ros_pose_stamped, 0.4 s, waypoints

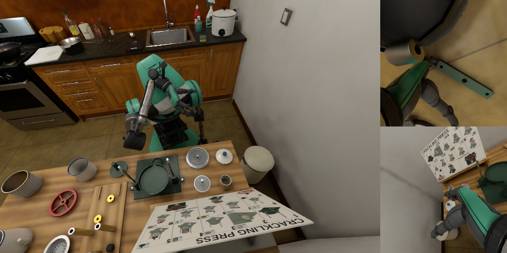R 451 73 1102, 37 86 -37, 84 -47 -27, 96, tips 15 -12 123, 21 106 124, 4 106 125, -13 107 122, -28 104 102. L 208 372 70, 13 77 -62, -1 63 78, 96, tips 15 36 106, 21 -130 107, 4 -131 108, -12 -130 104, -31 -125 83. Base. Camera 927 -158 1566, -58 24 -78, 45 89 -5
right_pose: {position: {x: 0.4508, y: 0.0726, z: 1.1023}, orientation: {x: -0.750, y: -0.348, z: -0.419, w: 0.377}}
right_gripper: {position: 0.0960}
right_thumb: {thumb_x: 0.0149, thumb_y: -0.0120, thumb_z: 0.1231}
right_index: {index_x: 0.0211, index_y: 0.1057, index_z: 0.1242}
right_middle: {middle_x: 0.0039, middle_y: 0.1063, middle_z: 0.1253}
right_ring: {ring_x: -0.0125, ring_y: 0.1067, ring_z: 0.1216}
right_little: {little_x: -0.0282, little_y: 0.1044, little_z: 0.1022}
left_pose: {position: {x: 0.2075, y: 0.3717, z: 0.0703}, orientation: {x: 0.022, y: 0.900, z: 0.432, w: 0.059}}
left_gripper: {position: 0.0960}
left_thumb: {thumb_x: 0.0153, thumb_y: 0.0362, thumb_z: 0.1060}
left_index: {index_x: 0.0214, index_y: -0.1298, index_z: 0.1071}
left_middle: {middle_x: 0.0040, middle_y: -0.1305, middle_z: 0.1082}
left_ring: {ring_x: -0.0123, ring_y: -0.1304, ring_z: 0.1042}
left_little: {little_x: -0.0308, little_y: -0.1250, little_z: 0.0834}
base: {forward: 0.0000, left: 0.0000, turn_left: 0.000}

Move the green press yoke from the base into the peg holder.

right_pose: {position: {x: 0.4507, y: 0.0729, z: 1.1022}, orientation: {x: -0.750, y: -0.348, z: -0.419, w: 0.377}}
left_pose: {position: {x: 0.2075, y: 0.3716, z: 0.0701}, orientation: {x: 0.023, y: 0.899, z: 0.433, w: 0.061}}
left_thumb: {thumb_x: 0.0153, thumb_y: 0.0361, thumb_z: 0.1060}
left_index: {index_x: 0.0215, index_y: -0.1297, index_z: 0.1072}
left_middle: {middle_x: 0.0041, middle_y: -0.1305, middle_z: 0.1081}
left_ring: {ring_x: -0.0122, ring_y: -0.1304, ring_z: 0.1041}
left_little: {little_x: -0.0307, little_y: -0.1251, little_z: 0.0834}
base: {forward: -0.0058, left: 0.0041, turn_left: 0.000}
